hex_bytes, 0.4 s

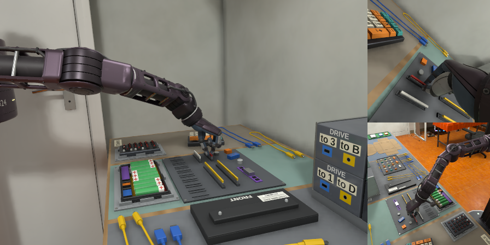R 67 269 769, 0 100 0, 99 0 16, 0, tips 12 32 104, 14 44 105, 5 37 59, -8 34 53, -18 33 48. Base. Camera 290, -1 22 98, 100 5 0

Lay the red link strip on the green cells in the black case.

6D26FD6A37EE806800FFF8008008008008008008008007EC8017FF7EE7FC8007E3800800800
